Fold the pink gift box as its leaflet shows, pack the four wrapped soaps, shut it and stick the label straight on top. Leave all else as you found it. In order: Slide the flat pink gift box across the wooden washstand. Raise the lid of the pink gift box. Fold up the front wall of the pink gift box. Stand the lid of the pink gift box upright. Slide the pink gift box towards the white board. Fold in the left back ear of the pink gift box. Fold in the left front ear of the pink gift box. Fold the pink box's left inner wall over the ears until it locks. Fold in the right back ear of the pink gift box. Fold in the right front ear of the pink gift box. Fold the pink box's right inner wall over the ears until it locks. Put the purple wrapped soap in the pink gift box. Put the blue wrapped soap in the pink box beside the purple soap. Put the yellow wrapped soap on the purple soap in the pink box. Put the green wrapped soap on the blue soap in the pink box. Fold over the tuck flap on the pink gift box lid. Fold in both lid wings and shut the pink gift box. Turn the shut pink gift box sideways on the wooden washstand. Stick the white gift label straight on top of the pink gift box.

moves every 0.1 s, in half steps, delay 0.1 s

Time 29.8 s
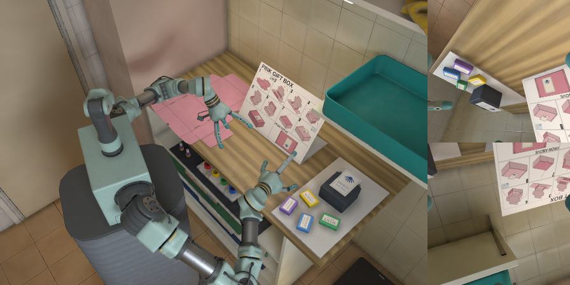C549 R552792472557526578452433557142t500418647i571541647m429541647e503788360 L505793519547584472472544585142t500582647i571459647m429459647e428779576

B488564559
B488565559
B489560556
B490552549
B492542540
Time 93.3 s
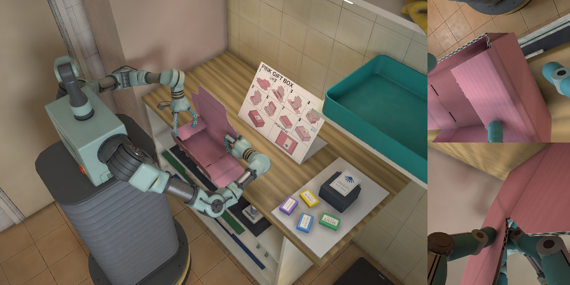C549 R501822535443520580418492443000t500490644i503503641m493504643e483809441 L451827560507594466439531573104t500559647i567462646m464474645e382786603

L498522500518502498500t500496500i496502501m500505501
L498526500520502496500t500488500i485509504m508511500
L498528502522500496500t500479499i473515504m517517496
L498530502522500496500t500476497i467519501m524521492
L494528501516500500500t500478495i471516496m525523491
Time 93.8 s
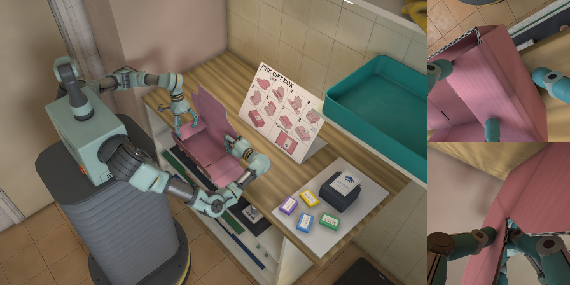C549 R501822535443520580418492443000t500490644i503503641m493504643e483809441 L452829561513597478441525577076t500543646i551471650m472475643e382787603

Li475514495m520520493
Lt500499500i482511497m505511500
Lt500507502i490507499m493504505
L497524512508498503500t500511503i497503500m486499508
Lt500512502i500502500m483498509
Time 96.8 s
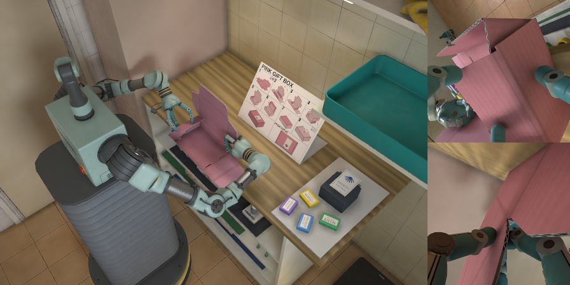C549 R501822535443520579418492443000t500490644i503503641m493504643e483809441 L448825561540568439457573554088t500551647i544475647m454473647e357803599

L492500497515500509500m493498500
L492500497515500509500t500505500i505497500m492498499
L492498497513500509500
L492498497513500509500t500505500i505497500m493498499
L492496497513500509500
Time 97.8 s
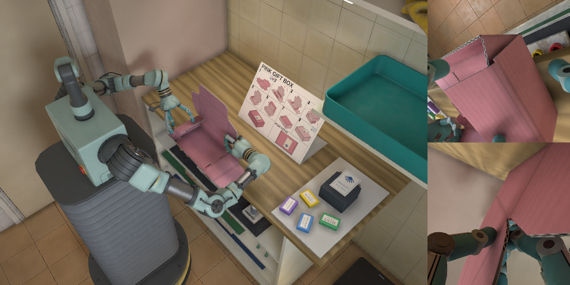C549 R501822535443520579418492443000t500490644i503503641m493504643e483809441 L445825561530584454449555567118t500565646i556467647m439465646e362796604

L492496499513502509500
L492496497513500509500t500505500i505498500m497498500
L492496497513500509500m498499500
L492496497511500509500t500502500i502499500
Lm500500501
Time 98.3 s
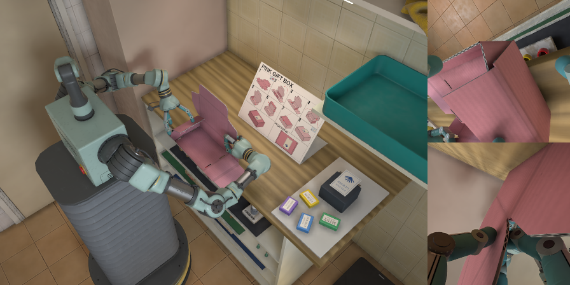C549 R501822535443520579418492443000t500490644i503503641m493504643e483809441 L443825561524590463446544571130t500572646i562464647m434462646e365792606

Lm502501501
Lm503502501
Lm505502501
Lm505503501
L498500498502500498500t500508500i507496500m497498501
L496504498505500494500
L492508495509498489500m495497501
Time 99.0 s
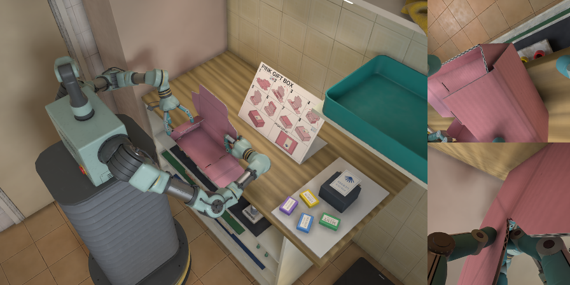C549 R501822535443520579418492443000t500490644i503503641m493504643e483809440 L443825561523591465445542572133t500574647i565463647m434462646e366790606

L492512497512498483500m497498500
L492516497516500479500
L494518499516500477500
L496516500516500477500
L498516500516500477500
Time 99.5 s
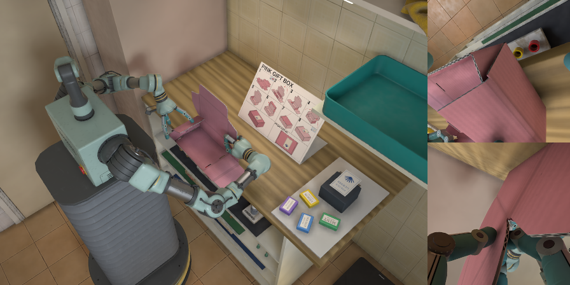C549 R501822535443520579418492443000t500490644i503503641m493504643e483809440 L442828561534590473450541576142t500580646i570460647m429459647e361795604

L500512500516500481500t500491500i493504500m507503500e476534478
L504506500511500487500t500487500i489506500m511506500
L506500499509500495500t500489500i490506500m511506500
L508498499506500501500t500493500i491505500m511506501
L508498499506498503500t500495500i502499500m512507501
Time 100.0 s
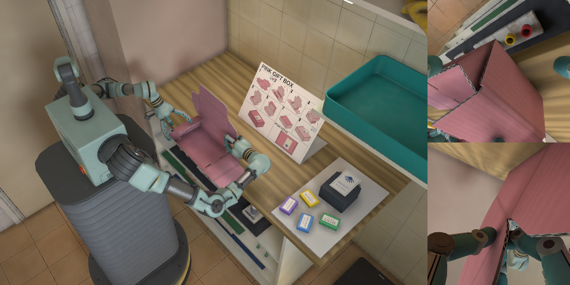C549 R501822535443520579418492443000t500490644i503503641m493504643e483809441 L442830561545587482455540580126t500568647i561465647m436463646e356801601

L508498501506498503500t500496500m512506501
L506498499506498505500t500495500m511506500
L506498497t500494500m511506500
L506500497501498506500t500494500m511507500
L509502495501498508500t500494500m512507501
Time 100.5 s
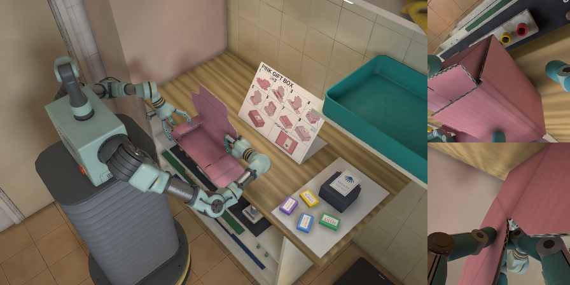C549 R501822535443520579418492443000t500490644i503503641m493504643e483809441 L444829561543589486453536581114t500560647i563464647m446469646e360800601

L509504495501498512500t500495500m512507501
L509504495499500514500t500496500
L508506497494500520500t500497500m511507500
L508508497489498527500t500497500
L508504499483498535500t500497500m510508500
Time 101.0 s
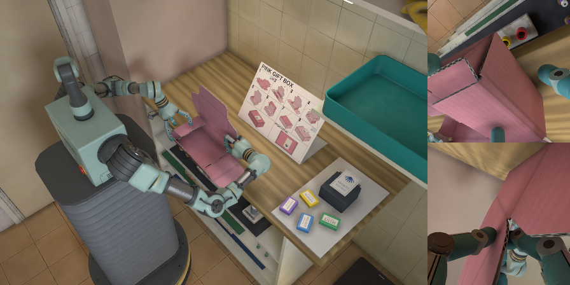C549 R501822535443520579418492443000t500490644i503503641m493504643e483809441 L446829561538591486451533581106t500553647i564465646m452470646e366798601

L508504497478498540500t500497500m510508501
L508504499476500542500t500497500m511508501
L508504499476500540500t500497500m510509501
L506506499481502534500m509509502
L506508499485500527500t500498500m508509502
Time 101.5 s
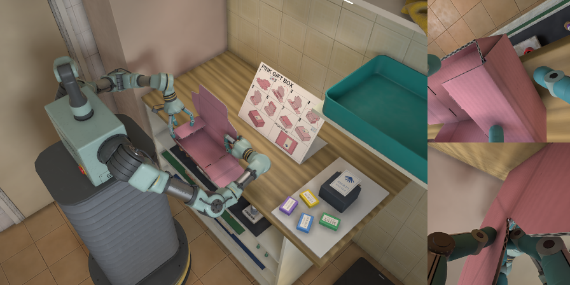C549 R501822535443520580418492443000t500489644i503503641m493504643e483809441 L448827561518595473443532575099t500548647i563464647m458471645e375790604

L504512498492502519500t500498500m503506502
L502516496494500516500t500497500m502506501
L502516496495502514500t500496500m502506501
L502518496495502514500t500496500m502507502
L502520498501502512500t500495500
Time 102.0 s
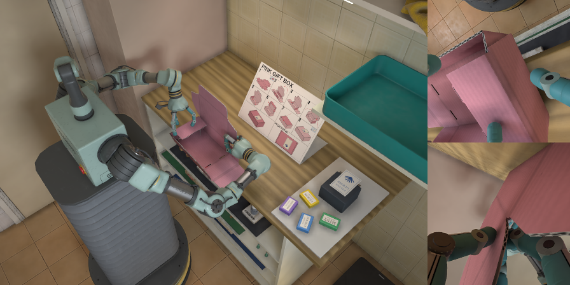C549 R501822535443520580418492443000t500490644i503503641m493504643e483809441 L449826561510594467440532573093t500545647i563464647m463472645e380786604

L500524498509502507500m501507502e517510488
L500530498518502502500m501507502
L498534498522502498500t500495499i492504502m502509501
L496536498522502498500t500487497i480511503m511515499
L496538498520502500500t500479493i468518500m520521494
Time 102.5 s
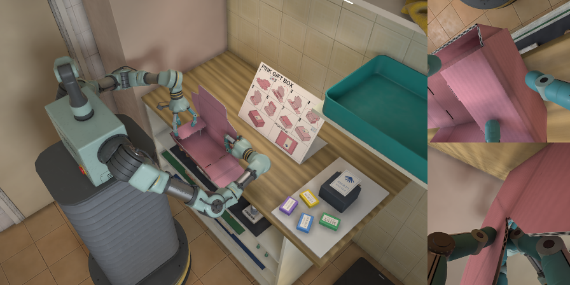C549 R501822535443520580418492443000t500489644i503503641m493504643e483809441 L451827562511596473441528576085t500539647i562465647m469473643e381787603

L494536497516500502500t500480493i468518497m524523493
L492536499512500505500t500488496i475514497m521520494
Lt500498500i483509499m508513499
Lt500503502i491506501m494504505
Lt500508503i498502501m486500507
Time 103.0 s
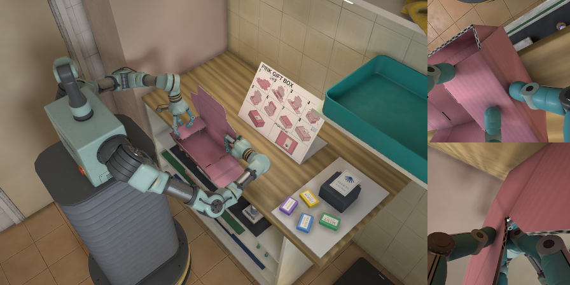C549 R501822535443520580418492443000t500489644i503503641m493504643e483809441 L451828561514597480443525578049t500521642i549470647m488486638e382787603

Lt500509503i500501501m484498508
L496532504m485497508
L493528505502498500500t500505501i497503501m483497509
L491520507496498496500t500509502i492507501m479495509
L487512511487498489500t500512501i488509500m475493509
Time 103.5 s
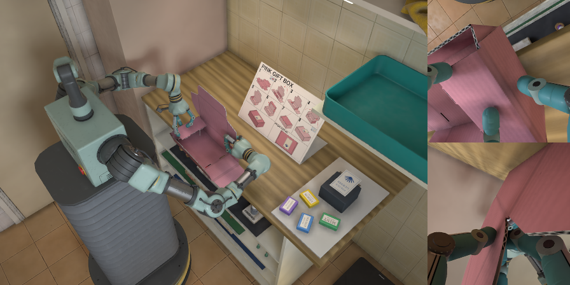C549 R501822535443520580418492443000t500489644i503503641m493504643e483809441 L451828561514597480442524578058t500531645i551468647m489484637e382787603

L485502515479500484500t500511501i487510500m473493510
L484492519474500479500i487512499m470493509
L486484519472500479500i487511499m470494507
L486478517470498477500i488510498m476497503e434530498
L487472513470500477500i492507499m490500501e438528494
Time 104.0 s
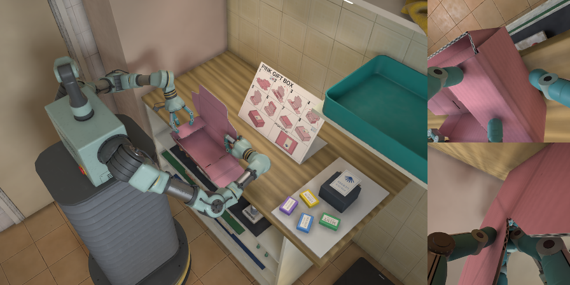C549 R501822535443520580418492443000t500490644i503503641m493504643e483809441 L449827563525590465446543573075t500544647i540476647m462475647e370793604

L485472511472500479500m504503500e444526493
L489476509476500482500i499501500m510504499
L494488503479500486500i504496501m511503499
L502500496483500486500i505495501m508502499
L507510489481500486500i505496501m505501499
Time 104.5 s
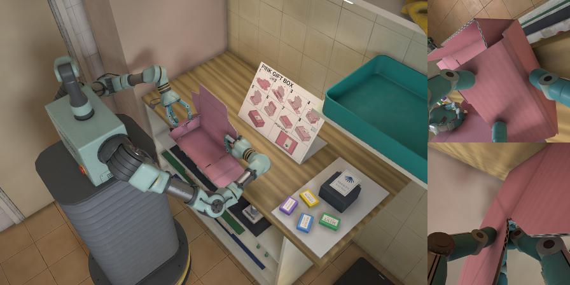C549 R501822535443520579418492443000t500490644i503503641m493504643e483809441 L447822565538577449454563562070t500544647i534482646m460478647e358798603

L509516485479500484500
L510516483477500484500i502499500m500500501
L509514485481500486500t500502500i503498500m496499501
L505508488488502497500t500503500i504498500m495498501
L501504494495504508500i502499500m496499500
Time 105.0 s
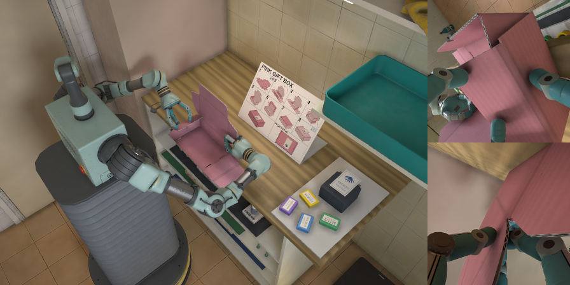C549 R501822535443520579418492443000t500490644i503503641m493504643e483809441 L449824563545565438462576552072t500545647i538478647m463478647e354805597

L496500496503504514500t500506500i504498500m494497500
L494500495509502513500t500503500i502499500
L492502495513500511500t500505500i505497500m492496499
L492502495515500509500t500502500i503498500
L492502495515500509500t500505500i505497500m491497499
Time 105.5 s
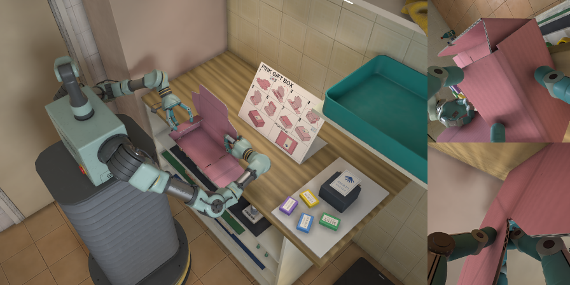C549 R501822535443520579418492443000t500490644i503503641m493504643e483809441 L448825562540568439458573554085t500550647i543475647m457474647e357803599

L494500497513502509500t500502500i502499500
L492498497513502509500t500506500i505497500m491498500
L492498499513500509500t500503500i503498500m494499500
L492498497513500509500t500506500i506497500m492498500
L492496497513500509500t500503500i503498500m495500500
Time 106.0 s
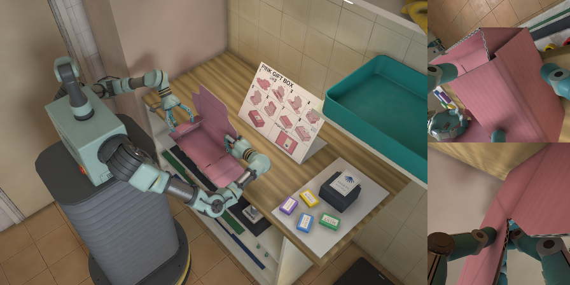C549 R501822535443520579418492443000t500490644i503503641m493504643e483809441 L446825561535577446454564561101t500557647i549472647m446469646e359800601

L492496497513500509500t500506500i506497500m493498500
L492496497513500509500t500502500i502499500m497500501
L492496497513500509500t500506500i505497500m494497500
L492496499513502509500t500503500i502498500m498499500
L492496499513502509500t500507500i506496500m495497500
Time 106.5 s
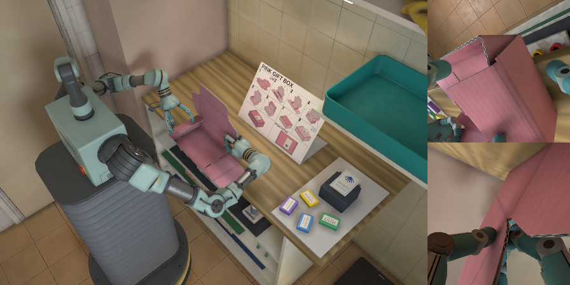C549 R501822535443520579418492443000t500490644i503503641m493504643e483809441 L445825561530583454450555567114t500563647i554469647m439466646e361796604

L492496497513500509500t500503500i503498500m498499500
L492496497513500509500t500506500i506497500m495497500
L492496497513500509500m497498500
L494496497509500507500
L496496498506500505500m501500501
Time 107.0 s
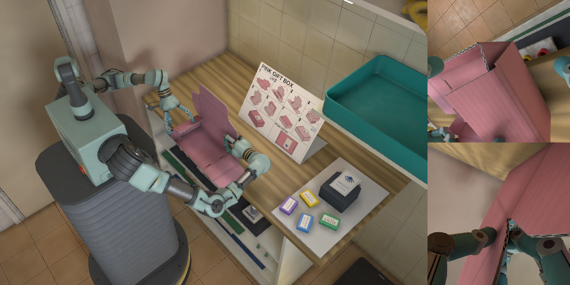C549 R501822535443520579418492443000t500490644i503503641m493504643e483809441 L443825561524589462447545572130t500571647i561465647m433462646e365791606

Lm503501501
Lm504501501
Lm504502501
Lm505502501
hold
Lm505502501
L496502498
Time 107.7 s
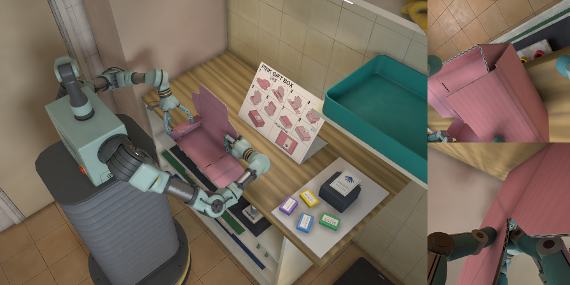C549 R501822535443520579418492443000t500490644i503503641m493504643e483809441 L442824561523591464446542573130t500572647i562464647m435463646e366790606

Lm505502501
hold
hold
L496504498505500494500t500503500i503498500m501501501e493516491
L492510497509498487500t500508500i508495500m495498501
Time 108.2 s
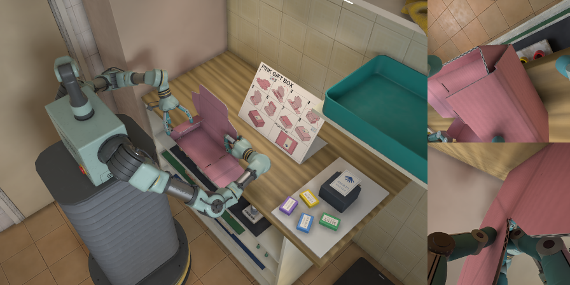C549 R501822535443520579418492443000t500490644i503503641m493504643e483809441 L442825561523591465446542573129t500572647i562464647m437463647e366790606

L490516495514498481500t500508500m494497501
L492516497516498479500m494497500
L494516499516500479500m495498500
L496516502516500479500m496499499
L498516502516500477500
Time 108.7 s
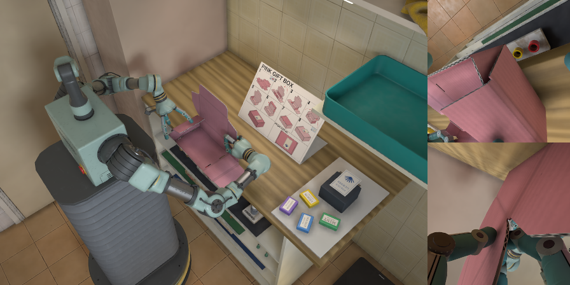C549 R501822535443520579418492443000t500490644i503503641m493504643e483809441 L441828561534590473450542576142t500581647i570459647m430459647e360796603

L500514500516500479500t500495500i497502500m503502500
L504508500511500485500t500488500i490506500m511506500
L506502499507500491500t500489500m511506500
L508500497t500491499i491505499m510506500
L508498497t500494499i491505499m511506500
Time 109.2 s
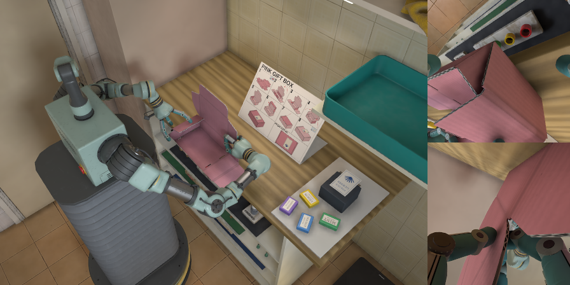C549 R501822535443520579418492443000t500490644i503503641m493504643e483809441 L442830562546587482456540580129t500571647i562464647m434462646e355802600

L508498497t500496500i502498500m512506501
L508496499502500500500t500496500m506503501
L508498497t500495500i505497500m506503500
L510498497502500498500t500495500m505502500
L511498495t500500501m505502500
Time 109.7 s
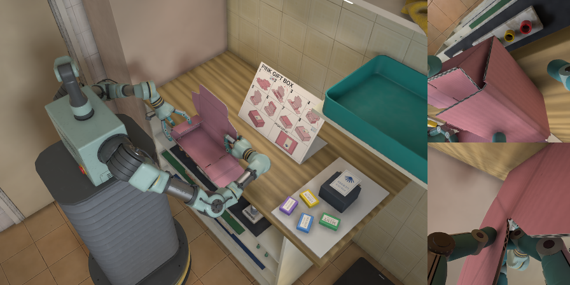C549 R501822535443520579418492443000t500490644i503503641m493504643e483809441 L444830561547587483456540580117t500562647i562464647m443468646e356802600

L511498495t500501500
L509498495498500502500t500501500
L509498495
L509498495498500504500t500499500
L511500495498500504500t500498500
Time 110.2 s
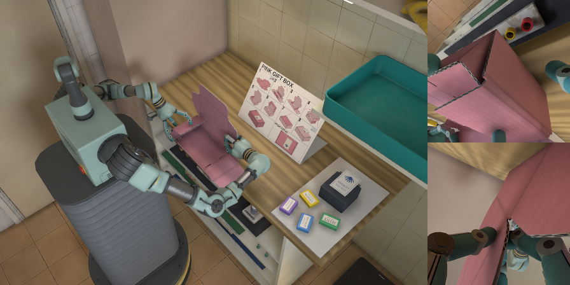C549 R501822535443520579418492443000t500490644i503503641m493504643e483809441 L446830561547587482456540580114t500561647i564464646m448470646e359802599

L510500497497500506500t500501500i495502501m505503500
L508500497495500506500t500493500i484508503m515509500
L506500497t500483500i472515503m525515498
Lt500477499i466518500m530517495
Lt500485499i475514499m521512496
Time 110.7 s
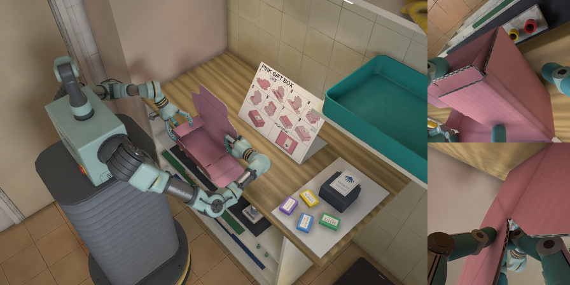C549 R501822535443520579418492443000t500490644i503503641m493504643e483809441 L448830560544588480455541580091t500553647i553470649m459477646e362802599

Lt500514500i509495497m477487501
Lt500521500i517489496m465480502
L500500502i519487496m463479500
Lt500506500i512491497m477487496
Lt500501500i503497499
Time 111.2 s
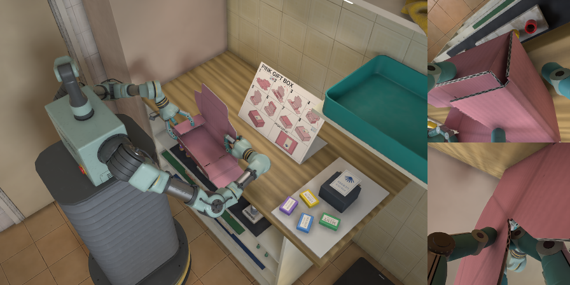C549 R501822535443520580418492443000t500490644i503503641m493504643e483809441 L448830560544588480455541579106t500559647i552471646m445468647e362802599

Lt500499500i497502501m495498498
Li495503502m501502500
Li494503502m505504501
Li494503501m508505502
Lm510506502
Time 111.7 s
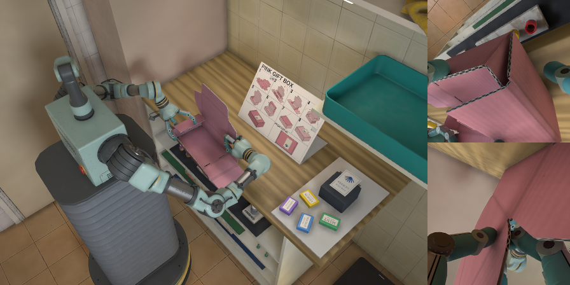C549 R501822535443520580418492443000t500490644i503503641m493504643e483809441 L448830560544588480455541579116t500560647i555469646m434463644e362802599

Li495503501m511506502
Lm511505502
Lm510505502
Lm509504501
Li497502500
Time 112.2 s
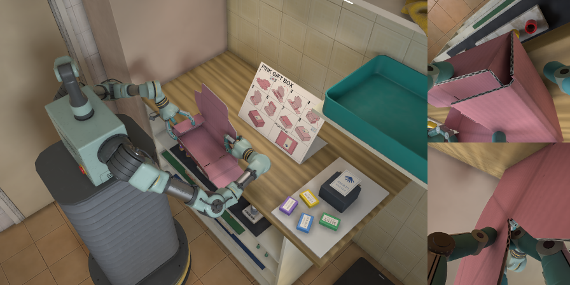C549 R501822535443520580418492443000t500490644i503503641m493504643e483809441 L448830560544588480455541579104t500559647i551470647m446469646e362802599

Lm505502500
hold
L498498502495504508500i498502500
L498494504486510517500e521482512
L499490506477512528500m502501501
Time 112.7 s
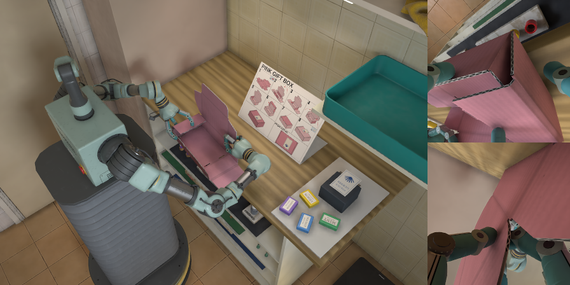C549 R501822535443520580418492443000t500490644i503503641m493504643e483809441 L448830560543588479455541579101t500560647i550471647m451471646e362801599

L502486504471508531500i500501500m501501501
L504484502473504528500t500497500i497501500m504503500
L506488503480502520500t500493500i492504500m508506500
L508494503487500511500t500486500i484508499m516510499
L508498501492500503500t500479498i475514495m526516495
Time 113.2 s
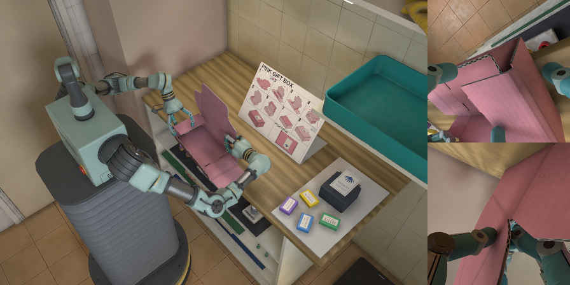C549 R501822535443520580418492443000t500490644i503503641m493504643e483809440 L448828560525589462451546574094t500557647i547473647m453472647e368795603

L508500501494500499500t500480497i478513495m525515494
L508500501494500497500t500505500i509495501m493498501
L510498501t500509501i515491503m483493503
L512498503496498496500t500511501m478490503
L510500501500500498500t500500501i503498501m488496501
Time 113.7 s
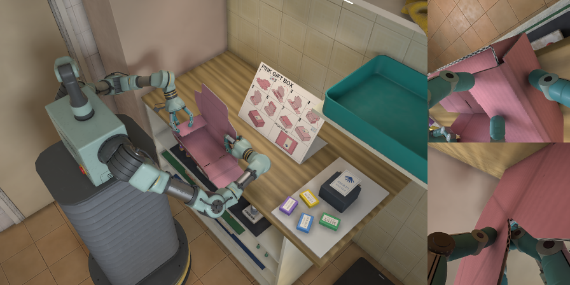C549 R501822535443520580418492443000t500490644i503503641m493504643e483809440 L449828561525587457451549572070t500546646i536479646m465478646e369795603

L508500501506500503500t500497500
L508500499515500509500t500495500i497502500m502502500
L508500499527500517500t500495500m507504500
L508506497532500519500t500496500i495503499m504503500
L506512497532502519500t500490498i487507497m512508498
